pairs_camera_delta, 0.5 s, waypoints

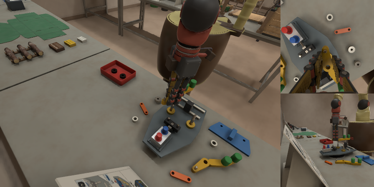R 113 12 532, -8 71 70, -25 -69 68, 25. Base. Camera 504, 8 -71 -70

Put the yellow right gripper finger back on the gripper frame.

position x=-3 y=+23 z=+23 rotation rx=+0.1 ry=+0.2 rz=-0.2 grip=-12 | base forward=+0 left=+0 turn_left=+0.0
